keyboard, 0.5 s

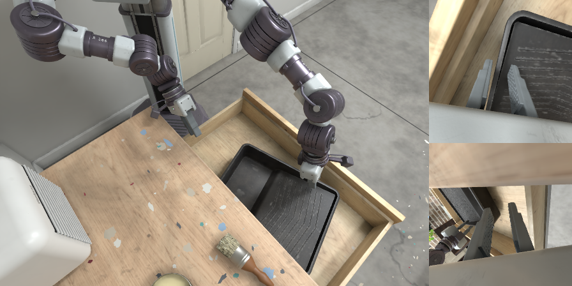R -56 676 423, 42 77 -49, -50 64 58, 27. L 320 731 282, 28 94 -19, -54 -1 -84, 28. Camera 785, 0 86 50, 100 0 0

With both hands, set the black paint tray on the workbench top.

R> w1 L> f3 x28
